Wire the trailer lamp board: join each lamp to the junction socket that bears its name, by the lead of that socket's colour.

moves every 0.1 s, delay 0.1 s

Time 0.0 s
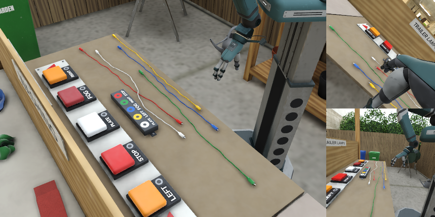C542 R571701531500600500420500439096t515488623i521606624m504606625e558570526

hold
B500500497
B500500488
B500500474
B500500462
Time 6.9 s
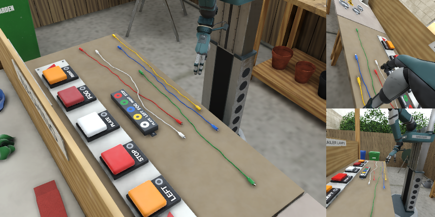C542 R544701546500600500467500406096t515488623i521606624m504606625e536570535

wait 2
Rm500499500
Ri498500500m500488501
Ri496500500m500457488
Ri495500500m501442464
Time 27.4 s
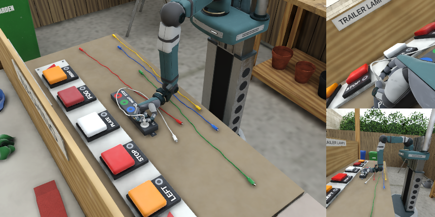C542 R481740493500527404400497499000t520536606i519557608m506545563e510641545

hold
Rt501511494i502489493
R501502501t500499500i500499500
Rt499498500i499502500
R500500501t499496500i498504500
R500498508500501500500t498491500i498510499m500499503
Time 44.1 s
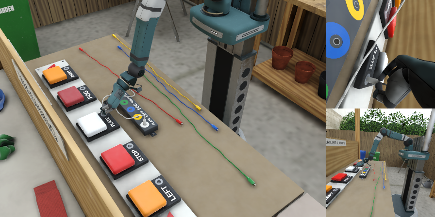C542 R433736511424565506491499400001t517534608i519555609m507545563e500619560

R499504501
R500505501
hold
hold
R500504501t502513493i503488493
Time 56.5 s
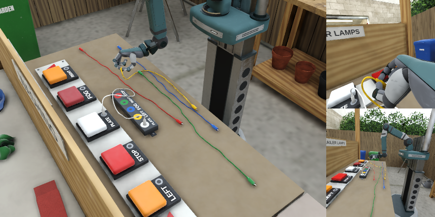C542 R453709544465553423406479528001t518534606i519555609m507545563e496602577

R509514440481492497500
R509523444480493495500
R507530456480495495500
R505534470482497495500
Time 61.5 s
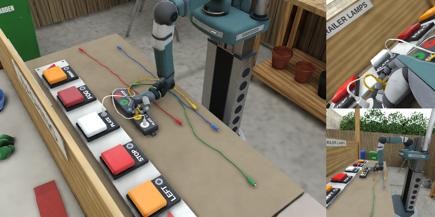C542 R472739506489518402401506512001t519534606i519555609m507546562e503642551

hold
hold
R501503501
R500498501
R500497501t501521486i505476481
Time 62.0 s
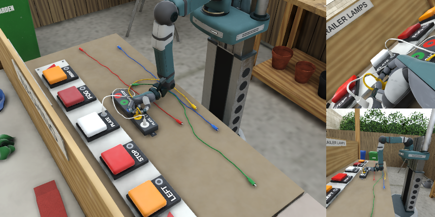C542 R472739506489519402401506512001t519534606i519555610m507546562e503642551

hold
R500502501
R501504501
R501505501
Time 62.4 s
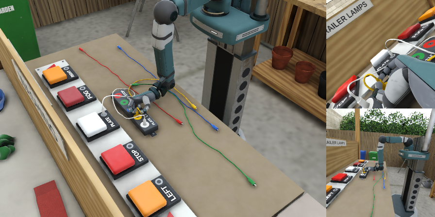C542 R472739506489519402401506512001t518534607i519555610m507546562e503642551

hold
hold
R501503501t502522487m500499501
R501502501t501515491i504484487m500499503
R501501501t499502498i500500495m500498507
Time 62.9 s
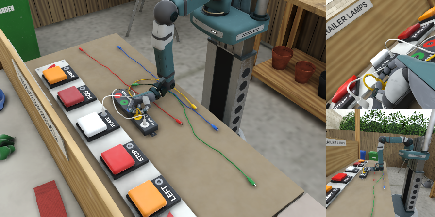C542 R472739506489519402401506512001t519534607i519555610m507545562e503642551

R501500503t499493500i499513497m500499506
R502498510500501500500t499490501i499514498m500499509
R502495519500502500500t499489502i499513500
R504492530500504500500t499495500i499505501
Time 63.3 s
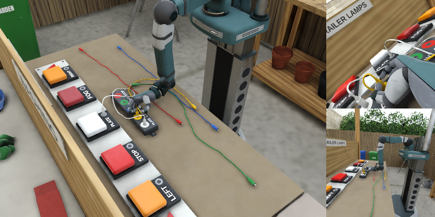C542 R472738507489519403401506513010t518529606i518565607m507543570e503641551

R506489539500506500500
R507486549502507502500t500501499
R507483554505508504500i500499500
R506480548512506507500
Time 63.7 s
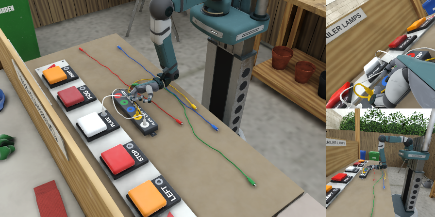C542 R474734524481521404402505521017t517524607i517570608m507543574e498638557

R504477537518503511500
R501480526522500512500
R498484519523499512500
R496487516523498511500
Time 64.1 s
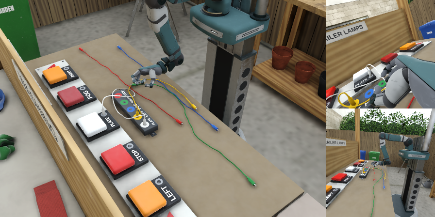C542 R475726541472540413404486524017t517525606i517569608m507543574e493628565

R496488514524497511500
R495489513524496511500
R494491513523496510500
R494492512523496509500
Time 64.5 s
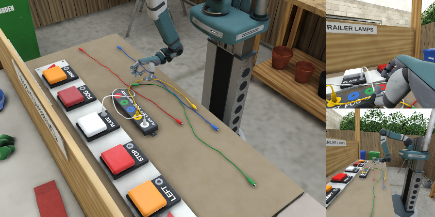C542 R473721548467563430408463511017t517525606i517569608m507543574e493617570

R495493512524495509500
R495494512524494509500
R494495512524494509500
R494497512524493508500
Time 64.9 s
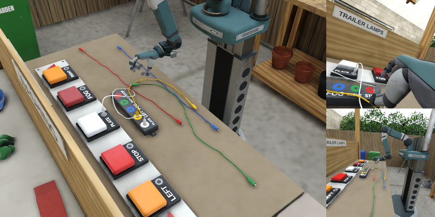C542 R471719555461579452414450489017t517525606i517569608m507543574e494608575

R495499512524493508500
R496500513523493508500
R496501513523492508500
R496503513524492507500
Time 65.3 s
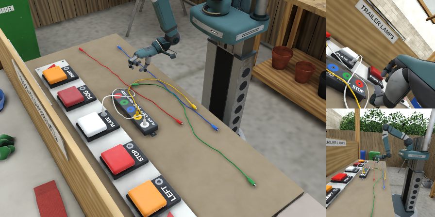C542 R468718561454586477423449462017t517525606i517569608m507543574e495602579

R496504513524491507500
R496506513523491507500
R497509513523491506500
R497513512523490506500
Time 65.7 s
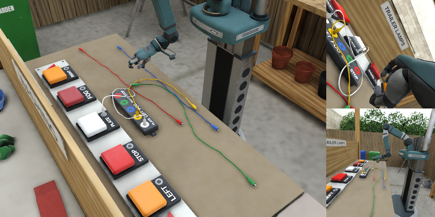C542 R466720567446584500435459436017t517525606i517569608m507543574e495600581

R497517511523489506500
R498522509523489506500
R499526508522488506500
R499527506519489505500
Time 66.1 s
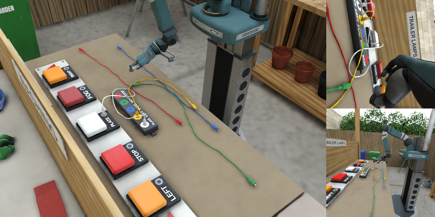C542 R465727573437575519450479416017t517525606i517569608m507543574e492605581

R499527504516491504500
R500524502512493503500
R501520501509494502500
R501515500506496502500
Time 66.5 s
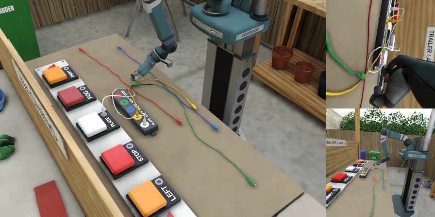C542 R464738575428565526464498407017t517525606i517569608m507543574e488616579

R500510500504497501500
R500505500
hold
hold
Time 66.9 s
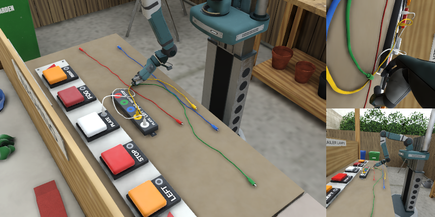C542 R464743575426561527468503405017t517525606i517569608m507543574e487621578

hold
R497505499503499499500
R495510498505498498500
R495513497503498499500
R498513498502499499500
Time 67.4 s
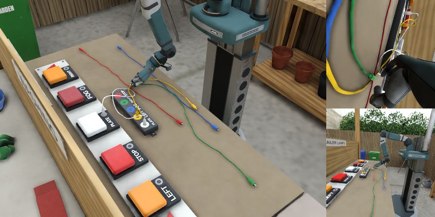C542 R463745574426562528470507405017t517525606i517569608m507543574e487622578

R500511500
R500507500500500500500
R500504500
hold
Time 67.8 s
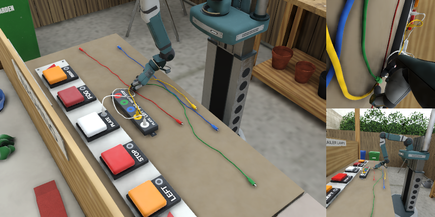C542 R462749574426561528471509405017t517525606i517569608m507543574e486626578

hold
hold
R500500500498502495500t500504500i500495500
R499500500497505491500
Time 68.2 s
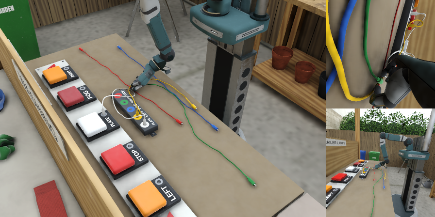C542 R462750574427562528470509405016t517525606i517569608m507543574e486626578

R499500500496507489500t500504500i500495500
R499500500496507488500i501495500
R500500500495508488500t501502500i501495500
R500500501495509489500t500498500i501495500
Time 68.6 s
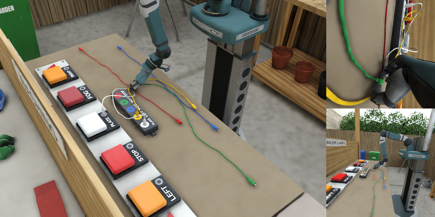C542 R463750574441575531463509408009t517529607i518563608m507543574e487620579

R499500501495509489500t500497500i501495500
R499500501495510489500i500495500
R499500500494511489500i501495500
R499501500493512490500i501494500
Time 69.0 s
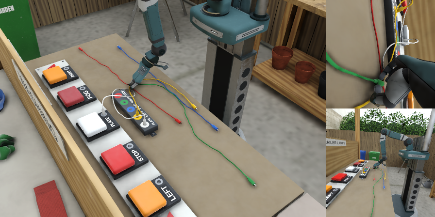C542 R463751574459585532451509413009t517527607i518558608m507543574e488614581

R499501501493513490500i501494499
R500501501493514490500i500494499
R500501501492515491500t501509497i501493495m500500499
R500501501493515492500t502518493i503486490m500500497
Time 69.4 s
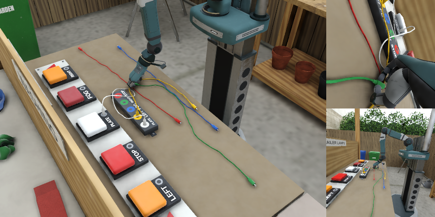C542 R464751574479593529435509424007t517526607i519553608m507543574e489610582

R500500501495509495500t502520492i503485489
R499500501t501514494i503487492m500500497
R499501500500500500500t501516491i503483488m500500497
R499501500500500500500t501518489i504481486m500500497
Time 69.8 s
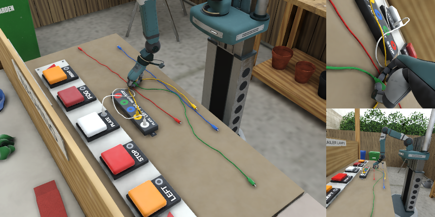C542 R464751574488596525428509432001t518532607i519554609m507543571e489609583

Rt502521487i505478483m500500497
Rt502523486i505477481m500500497
Rt503523485m500500497
R498497501499501501500i506476480m500500497
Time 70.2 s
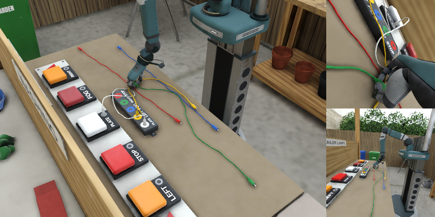C542 R464751574488596525427509432000t518533607i519554610m507543567e489609583

R498488502498503501500m500500497
R498478505496507501500t502521486i505477481m500501498
R497469509493511502500t502517490i505480485m500501498
R493466515491515503500t501513492i504483488m500501498
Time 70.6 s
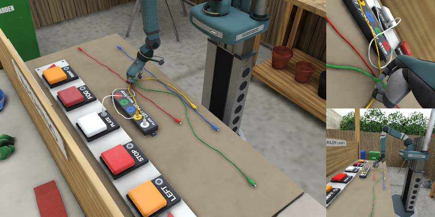C542 R464744575489597521422504437000t518534607i519554610m507544564e491604585

R490467522489519503500t501512493i503484489m500501498
R488470527488521503500t501514491i504482487m500501499
R487475530488522504500t501512493i504484489
R485480533488522505500t501514491i503482487
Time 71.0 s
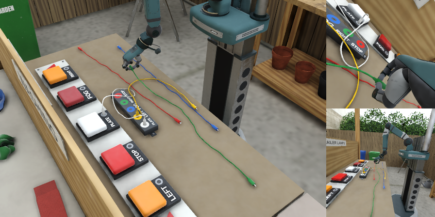C542 R459731584488599508408492462001t518534607i519554610m507545562e494593594

R484485536488522505500t501516490i504480486m500500501
R484489538488522505500t501514491i504482487
R484491539489521505500t502516490i504481486
R483492541489521506500t502519488i505479483
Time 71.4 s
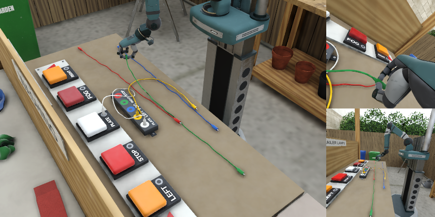C542 R452725598482598494402481497001t518534607i519554610m507545562e495590605

R481493542488521506500t502521487i505477482
R480493542488521507500t502519488i505479483
R479493542487520508500t502518489i505479484
R478494542487520509500t502518488
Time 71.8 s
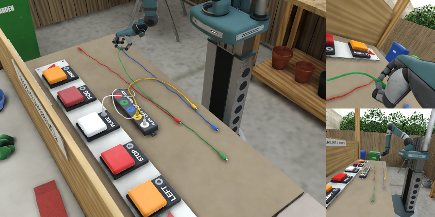C542 R443721615469594484408475531001t518534607i519554610m507545562e493591616

R475494543487519509500t502521487i505477482
R473494543487519510500t502519488i505479483
R470494544486518511500t502521487i505477482
R467495543486517512500t503522485i506476480
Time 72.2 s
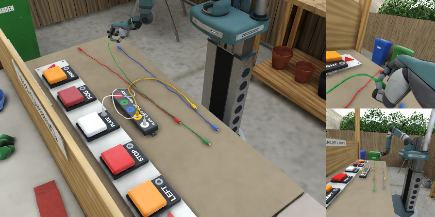C542 R431718632451584476425473560001t518534607i519554610m507545563e492595626

R464495542485516513500
R459496539484515514500
R453497532484512514500
R449498518483509514500
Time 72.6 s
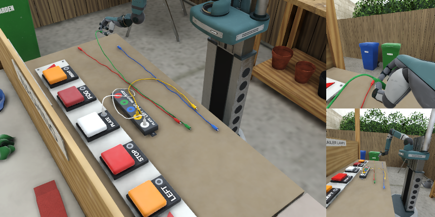C542 R413716648431566472446478581001t518534607i519554610m507545563e489603634

R446499500483505515500
R447499483484501514500
R451500469486498511500
R456502460488496509500
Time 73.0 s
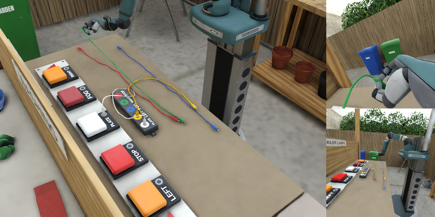C542 R390714645418543462454490588001t518534607i519554610m507545563e484616633

R460504454489494508500
R462508452490494507500
R463514451491494506500
R468521456491495505500
